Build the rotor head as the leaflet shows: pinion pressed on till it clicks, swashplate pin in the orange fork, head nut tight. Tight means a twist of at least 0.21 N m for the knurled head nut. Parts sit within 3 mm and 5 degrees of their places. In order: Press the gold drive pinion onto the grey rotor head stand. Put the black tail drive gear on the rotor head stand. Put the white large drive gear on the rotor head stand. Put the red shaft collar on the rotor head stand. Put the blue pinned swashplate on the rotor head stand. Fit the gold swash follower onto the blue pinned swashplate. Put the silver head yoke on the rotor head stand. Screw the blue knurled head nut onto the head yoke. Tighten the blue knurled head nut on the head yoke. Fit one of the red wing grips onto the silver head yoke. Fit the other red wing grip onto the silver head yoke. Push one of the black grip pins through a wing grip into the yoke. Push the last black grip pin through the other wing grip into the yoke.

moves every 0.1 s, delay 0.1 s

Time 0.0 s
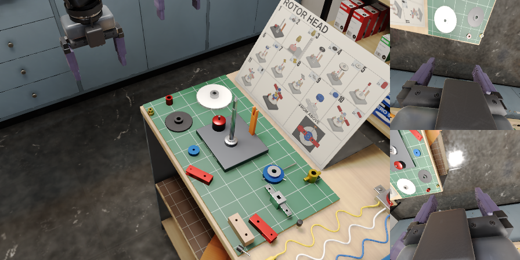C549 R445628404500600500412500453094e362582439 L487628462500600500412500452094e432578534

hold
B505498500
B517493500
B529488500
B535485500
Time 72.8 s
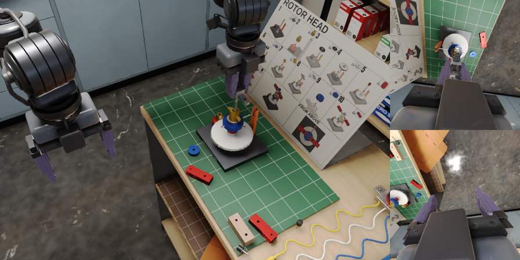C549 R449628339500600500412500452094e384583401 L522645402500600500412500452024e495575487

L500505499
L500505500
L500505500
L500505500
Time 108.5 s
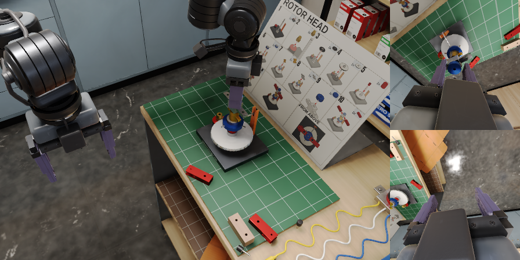C549 R449628339500600500412500452094e384584401 L522650402500600500502500400042e491580475

L500501500500446500500e496500494
L500501501500445500500e500499499
L501500500500445499500e502500500
L501499500500445499483e501500499
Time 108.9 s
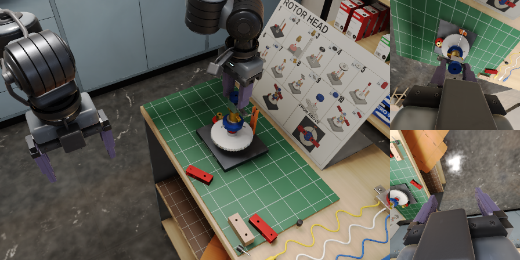C549 R449628339500600500412500452094e384583401 L522650402500600500576500436042e490580473

L499500500500445500500e501500500
L500500500500447500500e500500500
L500500500500464500500e499500499
hold
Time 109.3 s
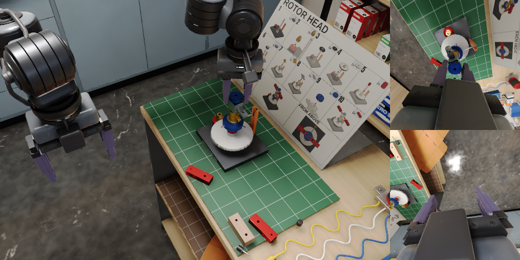C549 R449628339500600500412500452094e384583401 L522650402500600500600500503031e490580473

L500500500500498500500
L500500500500500500491
hold
hold
L500500500500521500500
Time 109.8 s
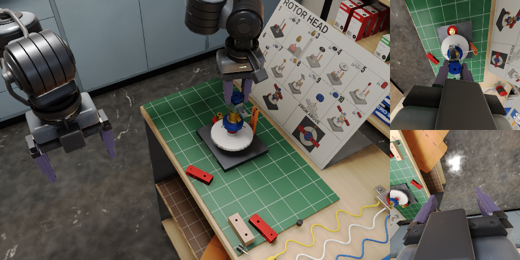C549 R449628339500600500412500452094e384583401 L522650402500600500599500515031e490580473

L500500500500542500500
L500500500500549500500
L500500500500549500500
L501500500500549500500
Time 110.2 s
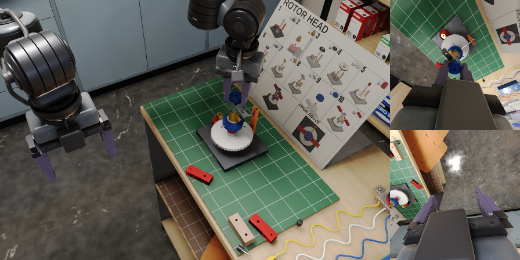C549 R449628339500600500412500452094e384583401 L522650402500600500586500449031e492578479

L501500500500550500500
L501500500500549500500
L501500500500549500500
L501500500500549500500
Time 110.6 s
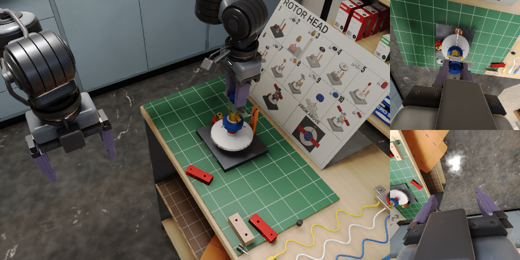C549 R449628339500600500412500452094e384583401 L522650402500600500527500404031e493577483

L501500500500549500500
L501500499500549500500
L501500499500549499500
L501500499500549499500
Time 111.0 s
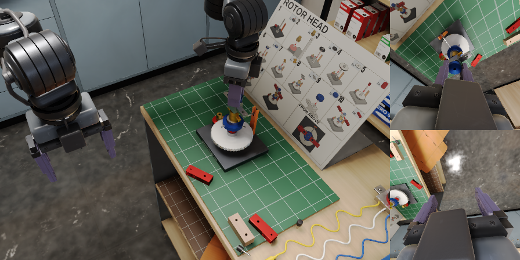C549 R449628339500600500412500452094e384583401 L522650402500600500453500412031e495576486

L501500499500548500500
L501500499500548500500
L501500499500549500500
L501500499500549500500
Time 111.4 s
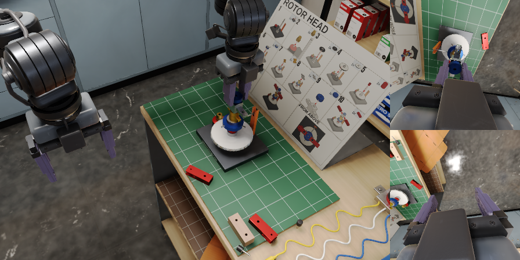C549 R449628339500600500412500452094e384583401 L522650402500600500409500459031e496576486

L501500499500545500500
L500500499500528500500
hold
hold
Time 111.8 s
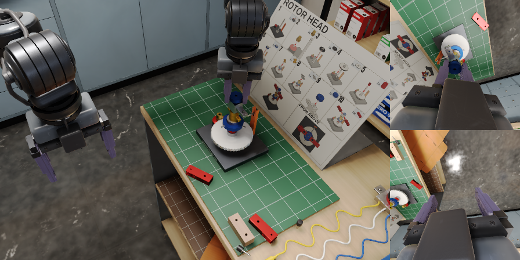C549 R449628339500600500412500452094e384583401 L522650402500600500401500511031e497576485

L500500499500510500500
L500500499500520500500
L500500499500522500500
L500500499500522500500
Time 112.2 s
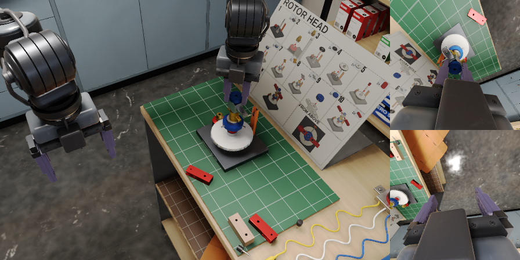C549 R449628339500600500412500452094e384583401 L522650402500600501406500534031e498577485

L500500499500523500500
L500500499500523500500
L500500499500522500500
L500500499500522500500
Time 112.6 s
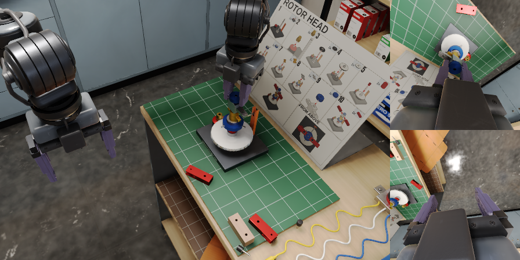C549 R449628339500600500412500452094e384583401 L522650402500600501423500564031e500577484

L500500499500523500500
L500500499499523500500
L500500499500522500500
L501500500500522500500
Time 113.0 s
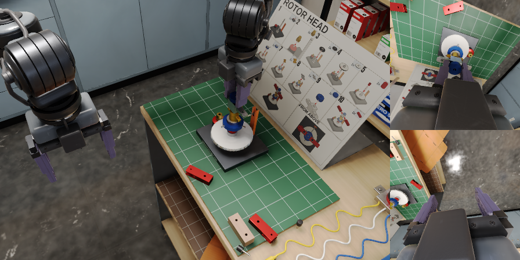C549 R449628339500600500412500452094e384583401 L522650402500600500449500586030e502578483

L501500500500523500500
L501500500500523500500
L501500500500523500500
L501500500500522500500
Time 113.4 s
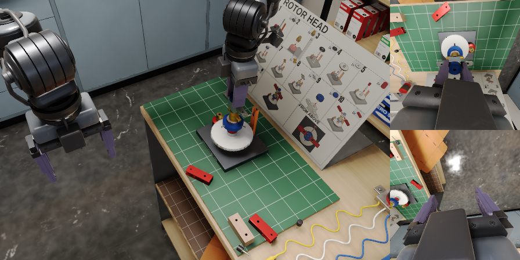C549 R449628339500600500412500452094e384583401 L522650402500600500481500598030e504579481

L501500500500517500500
L501500500500512500500
L500500500500495500500
hold
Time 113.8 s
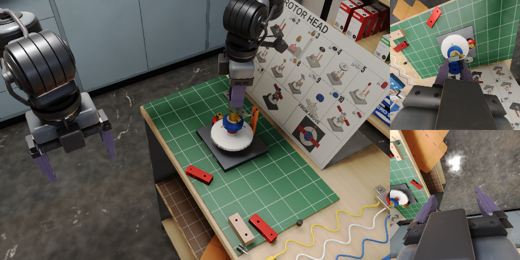C549 R449628339500600500412500452094e384583401 L522650402500600500493500600030e505579480

hold
hold
hold
L500500500500506500500
L500500500500514500500
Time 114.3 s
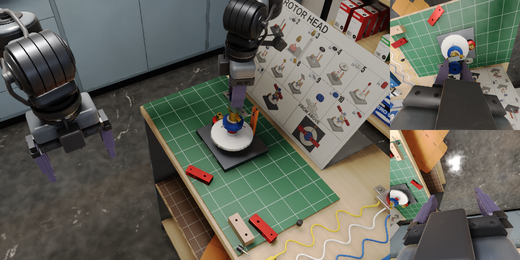C549 R449628339500600500412500452094e384583401 L522650402500600500494500600030e505579481

L500500500500518500500
L500500500500517500500
L500500500500511500500
hold
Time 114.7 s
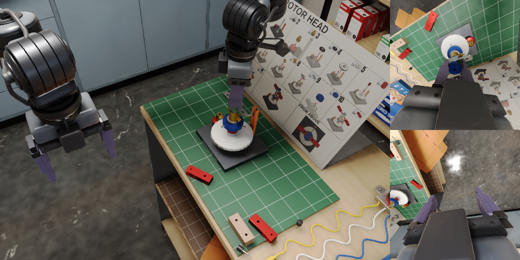C549 R449628339500600500412500452094e384583401 L522650402500600500514500599031e507580480

hold
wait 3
L499500500500510500500
L499500500500519500500e505501498
L500500500500523500500e501500499
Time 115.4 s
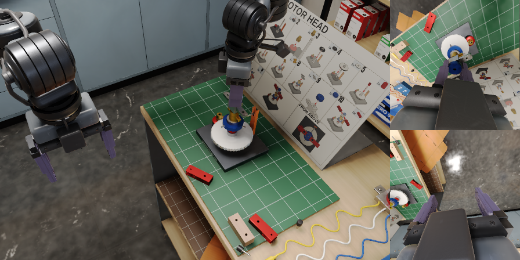C549 R449628339500600500412500452094e384583401 L522650402500600500525500597031e509580479

L500500500500522500500e498500499
L500500500500522500500
L501500500500522500500e501500500
L501500499500522500500e497499501
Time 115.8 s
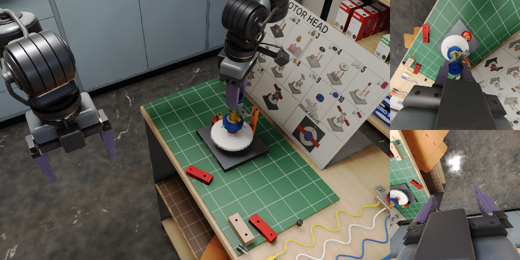C549 R449628339500600500412500452094e384583401 L522650402500600500555500583031e509580479

L500500500500521500500
L500500500500517500500e504500500
L500500499500511500500
L500500500500507500500e499500500
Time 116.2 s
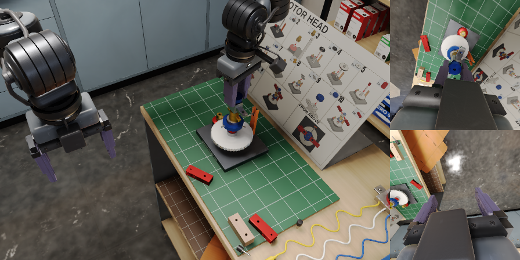C549 R449628339500600500412500452094e384583401 L522650402500600500575500566031e509580479

L500500500500507500500
L500500500500507500500e499500500
L500500500500509500500
L500500500500513500500e500500500
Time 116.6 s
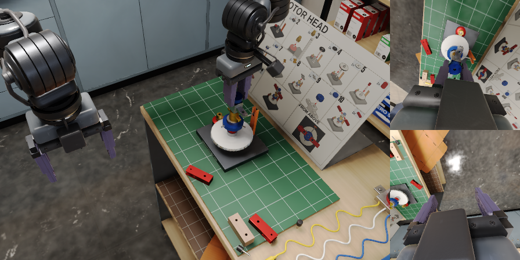C549 R449628339500600500412500452094e384583401 L522650402500600500582500557030e509580479

L500500499500519500500e499500500
L500500500500522500500e499500500
L499500501500522500500e500500501
L500500500500517500500
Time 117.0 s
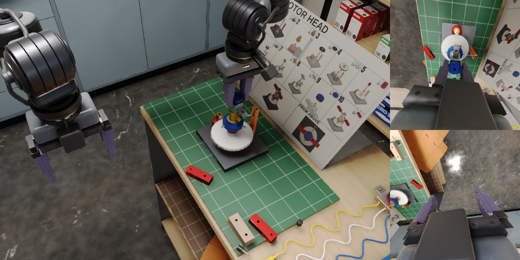C549 R449628339500600500412500452094e384583401 L522650402500600500595500533031e509580479

L500500500500511500500e499500500
L500500499500508500500
L500500500500507500500
L500500500500507501500
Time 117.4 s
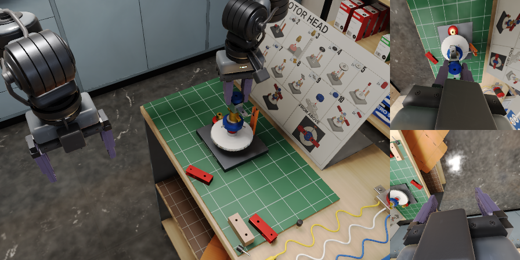C549 R449628339500600500412500452094e384584401 L522650402500600501598500518031e509580479

L500500500500508500500e500499500
L500500500500514500500e501498502
L500500500500519500500e503499501
L500500500500521500500e502500500
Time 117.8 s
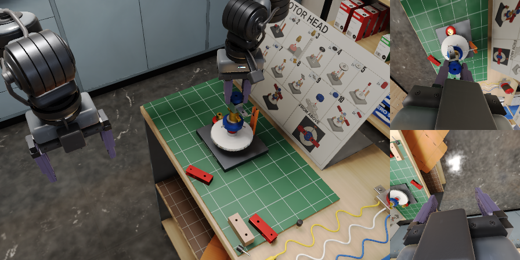C549 R449628339500600500412500452094e384583401 L522650402500600500600500500031e509580479

L500500500500521500500
L500500500500514500500
hold
hold
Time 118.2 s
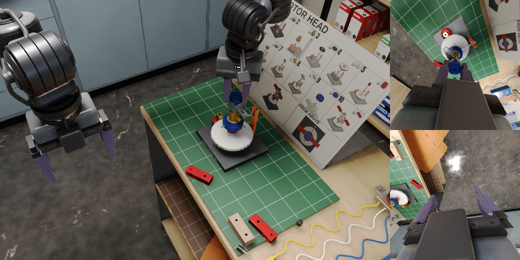C549 R449628339500600500412500452094e384583401 L522650402500600500597500476031e511580479

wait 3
L500500500500500500511
Le496500501
hold
hold
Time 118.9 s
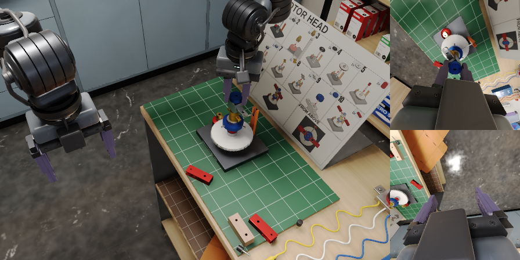C549 R449628339500600500412500452094e384583401 L522650402500600500597500476035e510580479

hold
hold
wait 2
L500500500500487500500
L500500500500464500500
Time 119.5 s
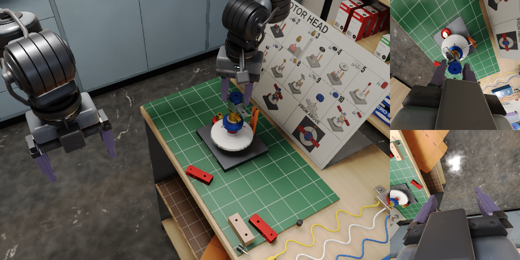C549 R449628339500600500412500452094e384583401 L522650402500600500598500479042e509580479

L499499500500449500500
L499499500500445500500
L501499500500444499500
L501499500500444499500
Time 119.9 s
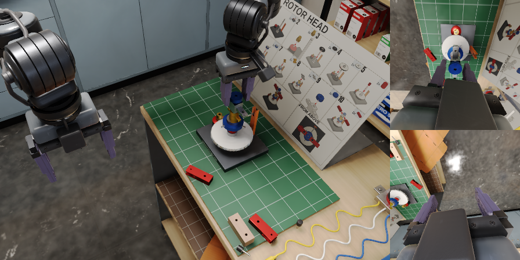C549 R449628339500600500412500452094e384583401 L522650402499600501585500553042e500578482

L500499500499444499500
L500500500499444499500
L501500500500444500500
L500499500500444500500
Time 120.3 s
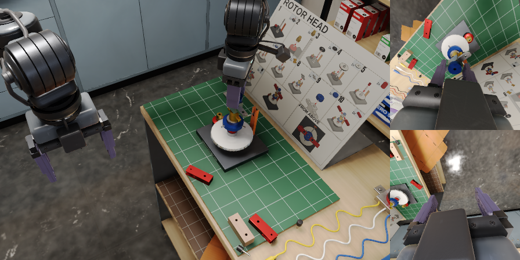C549 R449628339500600500412500452094e384583401 L523650402500600500514500599042e497577485

L499499500500444499483
L501499500500444499500
L501500500500457500500
L500500500500480500500
